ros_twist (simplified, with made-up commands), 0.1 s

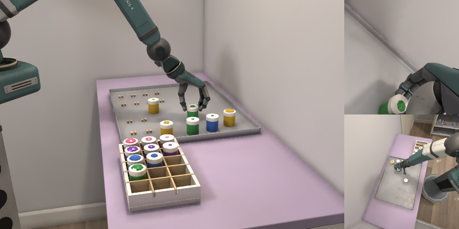R 473 -436 53, 0 0 -100, 67 -75 0, 34, tips 15 21 125, 21 68 126, 4 70 125. Base. Camera -596 -1022 504, 79 49 -37, 52 -85 -2

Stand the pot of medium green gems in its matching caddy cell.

twist: {linear: {x: -0.009, y: 0.005, z: 0.089}, angular: {x: 0.00, y: 0.00, z: 0.00}}
gripper: {position: 0.018}
thumb: {thumb_x: 0.000, thumb_y: 0.000, thumb_z: 0.000}
index: {index_x: 0.000, index_y: 0.000, index_z: 0.000}
middle: {middle_x: 0.000, middle_y: 0.000, middle_z: 0.000}
cmd_vel: {linear: {x: 0.000, y: 0.000}, angular: {z: 0.00}}
